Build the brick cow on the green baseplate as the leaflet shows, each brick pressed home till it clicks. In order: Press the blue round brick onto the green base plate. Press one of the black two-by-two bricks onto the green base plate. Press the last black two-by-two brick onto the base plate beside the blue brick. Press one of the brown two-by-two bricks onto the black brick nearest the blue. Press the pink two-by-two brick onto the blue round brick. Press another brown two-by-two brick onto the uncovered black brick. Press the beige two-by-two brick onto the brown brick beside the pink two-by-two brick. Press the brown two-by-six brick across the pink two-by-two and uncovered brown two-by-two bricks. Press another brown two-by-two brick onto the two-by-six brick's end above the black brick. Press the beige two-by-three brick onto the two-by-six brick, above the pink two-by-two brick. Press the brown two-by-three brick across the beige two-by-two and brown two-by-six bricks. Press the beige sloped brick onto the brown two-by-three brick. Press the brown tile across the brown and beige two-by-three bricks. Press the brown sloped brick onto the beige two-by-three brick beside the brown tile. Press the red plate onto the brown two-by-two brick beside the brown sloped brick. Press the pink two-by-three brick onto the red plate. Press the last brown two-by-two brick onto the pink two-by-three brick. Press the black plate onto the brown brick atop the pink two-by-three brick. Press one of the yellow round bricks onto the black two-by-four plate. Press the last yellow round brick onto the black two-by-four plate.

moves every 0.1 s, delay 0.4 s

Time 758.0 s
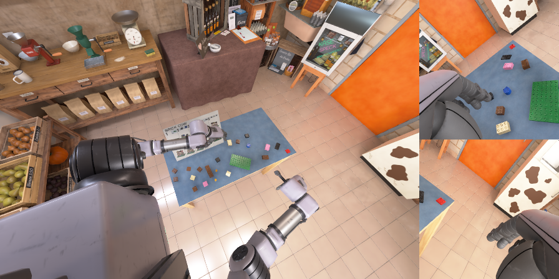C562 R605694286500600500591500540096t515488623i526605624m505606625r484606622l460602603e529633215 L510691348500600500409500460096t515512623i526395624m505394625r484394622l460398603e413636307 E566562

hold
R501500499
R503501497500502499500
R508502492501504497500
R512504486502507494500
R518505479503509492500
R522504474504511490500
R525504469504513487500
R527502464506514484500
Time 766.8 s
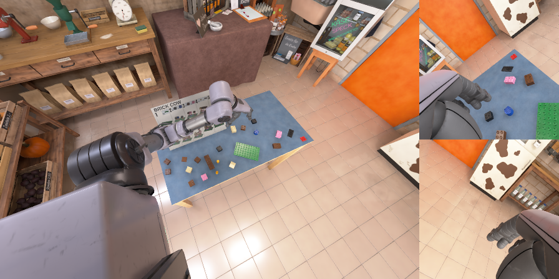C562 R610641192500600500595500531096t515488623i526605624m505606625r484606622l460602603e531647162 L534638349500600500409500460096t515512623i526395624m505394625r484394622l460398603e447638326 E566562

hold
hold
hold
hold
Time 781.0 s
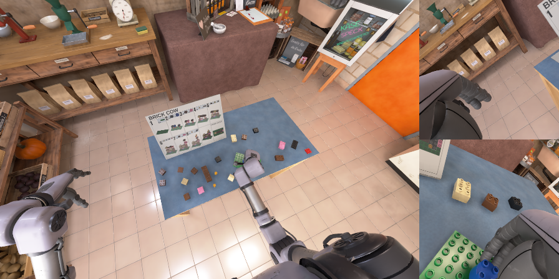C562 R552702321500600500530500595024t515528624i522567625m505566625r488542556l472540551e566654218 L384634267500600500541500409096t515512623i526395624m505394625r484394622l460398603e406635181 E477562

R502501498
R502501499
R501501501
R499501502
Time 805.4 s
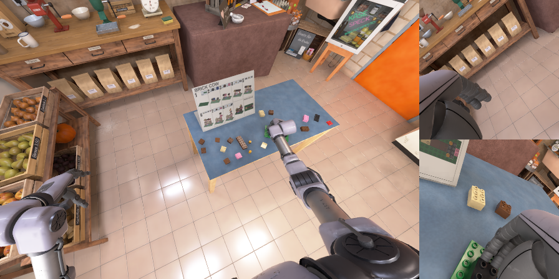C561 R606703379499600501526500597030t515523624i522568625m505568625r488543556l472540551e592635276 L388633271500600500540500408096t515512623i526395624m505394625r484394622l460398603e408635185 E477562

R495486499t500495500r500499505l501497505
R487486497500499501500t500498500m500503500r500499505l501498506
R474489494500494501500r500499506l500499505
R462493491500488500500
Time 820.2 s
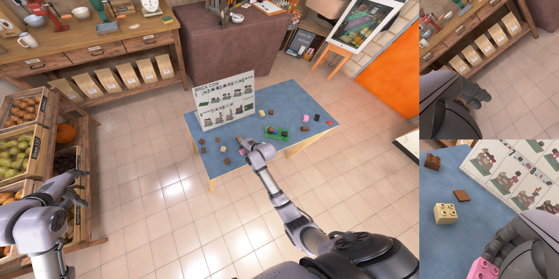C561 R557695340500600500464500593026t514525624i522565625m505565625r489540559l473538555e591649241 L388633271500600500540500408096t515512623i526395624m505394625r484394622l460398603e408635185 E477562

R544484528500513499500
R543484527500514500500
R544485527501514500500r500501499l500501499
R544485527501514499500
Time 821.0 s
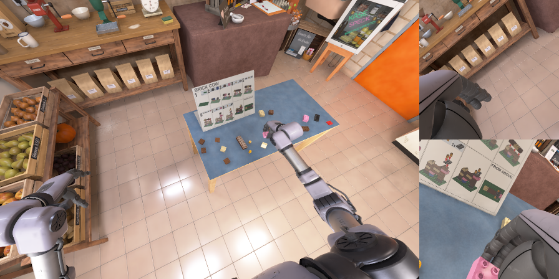C561 R593682362500600500498500600026t514525624i522565625m505565625r488542556l472540551e612634259 L388633271500600500540500408096t515512623i526395624m505394625r484394622l460398603e408635185 E477562

R524532515500509499500
R511539507501507499500
R502536502501504499500
R499529499
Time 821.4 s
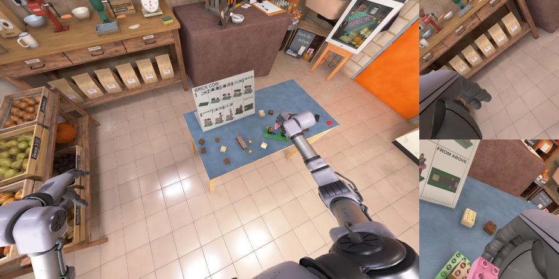C561 R611680374499600499516501599026t514525624i522565625m505565625r488543556l472540551e611630269 L388633271500600500540500408096t515512623i526395624m505394625r484394622l460398603e408635185 E477562

R499517500
hold
R499502500
hold
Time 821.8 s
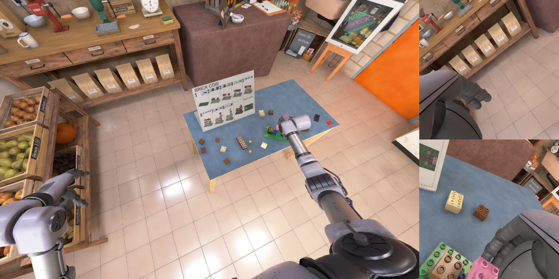C561 R615694377500600500525501597026t514525624i522565625m505565625r488543556l472540551e602633273 L387633271500600500540500408096t515512623i526395624m505394625r484394622l460398603e408635185 E477562

hold
R498501499500501501500
R496502499
R496503499
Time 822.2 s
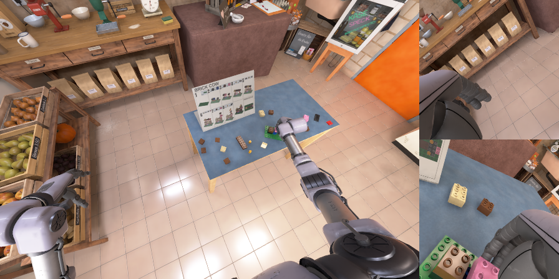C561 R615697377500600500525500597026t514525624i522565625m505565625r488543556l472540551e601633273 L388633271500600500540500408096t515512623i526395624m505394625r484394622l460398603e408635185 E477562

R497503500500500501500t506534487
R499503500
R500503499
R499502498
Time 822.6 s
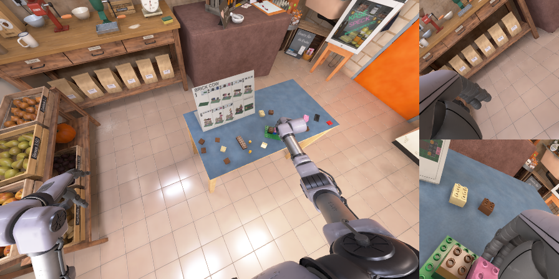C561 R614697377499600500526500597026t514525624i522565625m505565625r488543556l472540551e600634273 L388633271500600500540500408096t515512623i526395624m505394625r484394622l460398603e408635185 E477562

hold
R500502500
R500502502
hold
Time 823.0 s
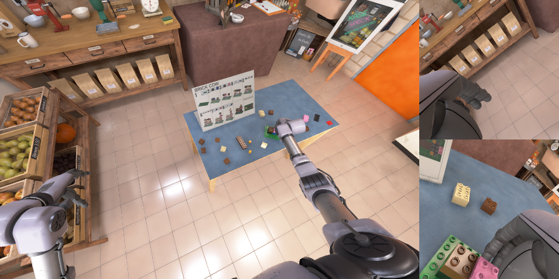C561 R614698377498600500526500597026t515525624i522565625m505565625r488543556l472540551e600634273 L388633271500600500540500408096t515512623i526395624m505394625r484394622l460398603e408635185 E477562

R500502500
R500504499
R500506498
R500508497
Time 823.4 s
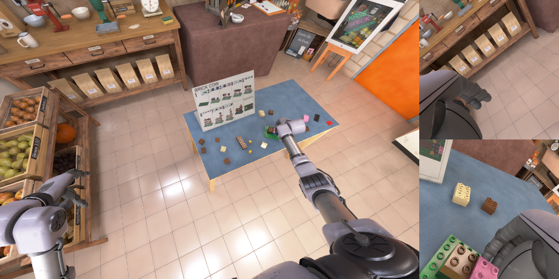C561 R614698377498600500526500597026t515525624i522565625m505565625r488543556l472540551e600634274 L388633271500600500540500408096t515512623i526395624m505394625r484394622l460398603e408635185 E477562

R500510497
hold
hold
R500505497
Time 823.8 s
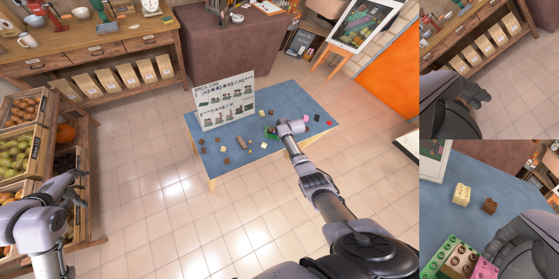C561 R614699377498600500525500597026t515525624i522565625m505565625r488543556l472540551e599634274 L388633271500600500540500408096t515512623i526395624m505394625r484394622l460398603e408635185 E477562

R500503497i499482494m500486495
hold
R500503498
hold
R500503498
Rt503526492i499486496m500488496
R500502499t501509498i500495499m500496499
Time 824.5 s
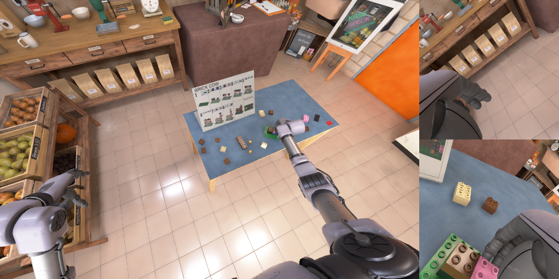C561 R614699377498600500525500597026t515524624i522566626m505566625r488543556l472540551e599634274 L388633271500600500540500408096t515512623i526395624m505394625r484394622l460398603e408635185 E477562

R500501499t500499500i500501500m500501500
hold
R500500499i500501500
R500499499t500499500m500501500
R500497500t500498500i500503500m500503500
R500492500t500495500i501507500m500507500r500499503l500499502
R499488501t500495500i501508500m500507500r500499505l500499504
R497485500t500497500r500499506l500499504
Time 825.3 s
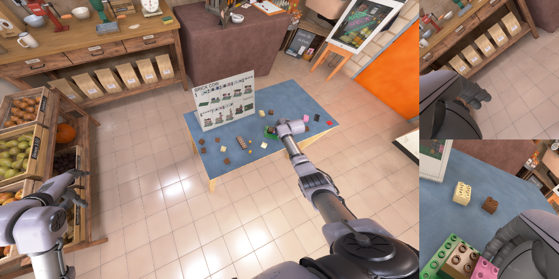C561 R614699377498600500526501597030t515522624i522568626m505567625r488543556l472540551e599634274 L388633271500600500540500408096t515512623i526395624m505394625r484394622l460398603e408635185 E477562

R492483499i500502500r500499506l500499505
R479484497500497500500r500499505l500499504
R465487495500494500500t500501500r500499504l500499504
R454495493500491500500
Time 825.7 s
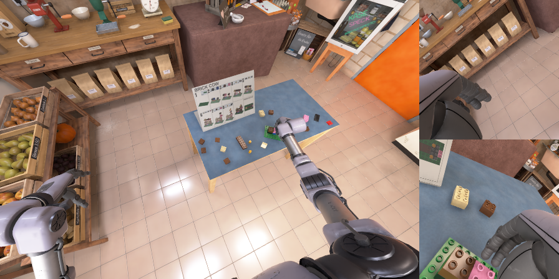C561 R613695377499600500526500597042t515518624i523575626m505575626r488542560l473539554e601633272 L388633271500600500540500408096t515512623i526395624m505394625r484394622l460398603e408635185 E477562

R448500493500488500500
R445504493500485500500
R445504492500484500500
R445504492500483500500
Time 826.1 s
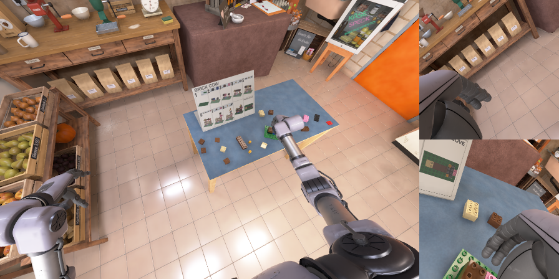C561 R600690375499600500518500598042t515518624i523575626m505575626r489540566l473538559e600636269 L388633271500600500540500408096t515512623i526395624m505394625r484394622l460398603e408635185 E477562

R445504493500482500500
R446505493499482500500
R445505492499481500500
R444505492500480501500
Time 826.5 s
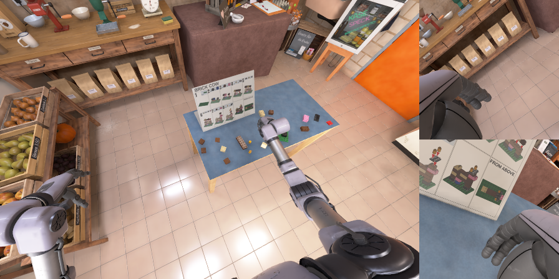C561 R577691371499600500496500600042t515519624i523575626m505575626r489540566l473538559e590642266 L388633271500600500540500408096t515512623i526395624m505394625r484394622l460398603e409635186 E477562

R445504492500480501500
R446504492500480500500
R446504493500480500500
R445504493500480500500
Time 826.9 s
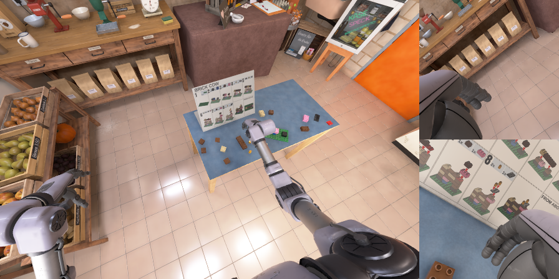C561 R554693368500600500469500595042t515519624i523575626m505575626r489540566l473538559e577645266 L387633271500600500540500408096t515512623i526395624m505394625r484394622l460398603e409635186 E477562

R444504493500481500500
R446504492500483500500
R445504492500483500500
R446504492500484500500
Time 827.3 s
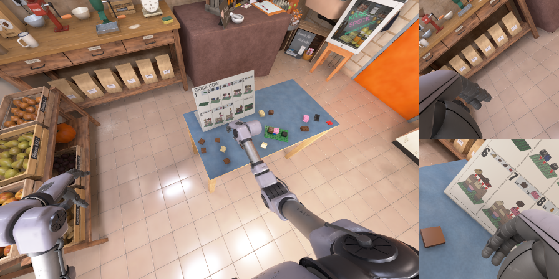C561 R531695365500600500443500582042t515519624i523575626m505575626r489540566l473538559e562646267 L388633271500600500540500408096t515512623i526395624m505394625r484394622l460398603e409635186 E477562

R446504493500486501500
R451504493500489501500
R458503494500491500500
R468502495500493500500
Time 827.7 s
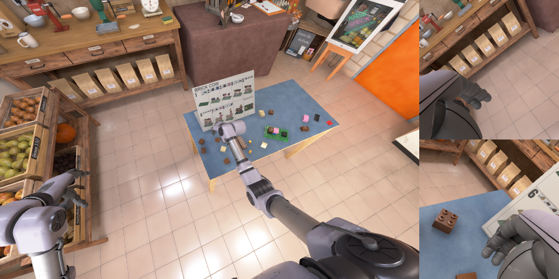C561 R509697362501600500424500565042t515519624i523575626m505575626r489540566l473538559e548642270 L388633271500600500540500408096t515512623i526395624m505394625r484394622l460398603e409635186 E477562

R479502497500496500500
R490501499
hold
hold
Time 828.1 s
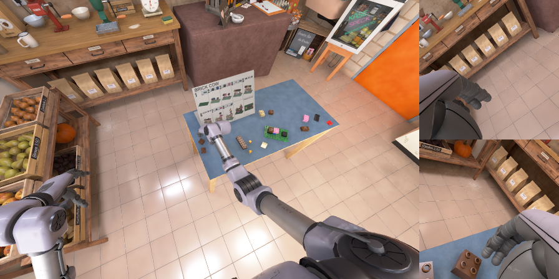C561 R490698359500600500416500554042t515519624i523575626m505575626r489540566l473538559e536637272 L387633271500600500540500408096t515512623i526395624m505394625r484394622l460398603e409635186 E477562

hold
hold
R500507500
R500514500500501500500
R500516500
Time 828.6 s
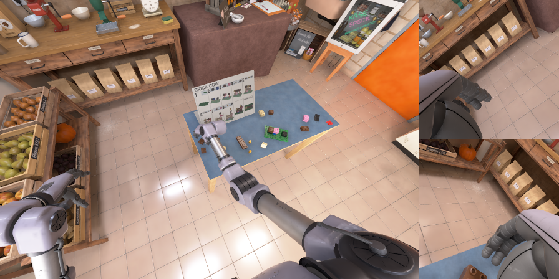C561 R488698359500600500415500553042t515519624i523575626m505575626r489540566l473538559e535636273 L388633271500600500540500408096t515512623i526395624m505394625r484394622l460398603e408635185 E477562

R500514500
R500510500
R500506500
R500503500
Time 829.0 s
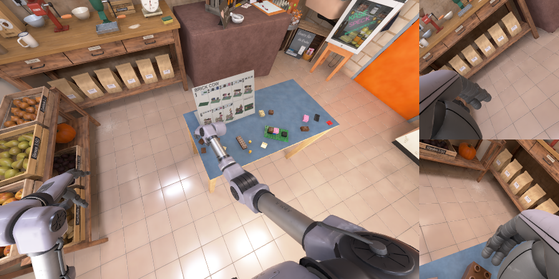C561 R488703359500600500416500554042t515519624i523575626m505575626r489540566l473538559e535636274 L388633271500600500540500408096t515512623i526395624m505394625r484394622l460398603e408635185 E477562

hold
hold
Rt500502500i500496500m500498500
Rt500505500i499493500m500495500
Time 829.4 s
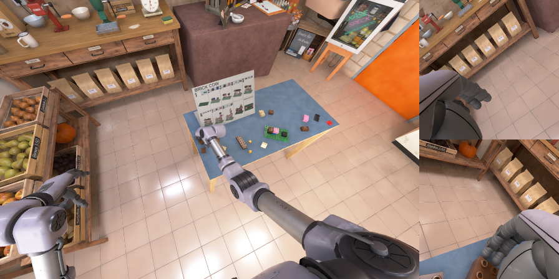C561 R488706359500600500416500554042t515519624i523575626m505575626r489540566l473538559e535635275 L388633271500600500540500408096t515512623i526395624m505394625r484394622l460398603e408635185 E477562

Rm500495500
Rt500504500i499493500m500495500
Rt500504500i499493499m500494500
Rt500504500i499493499
Rt500499500i500498499m500494500
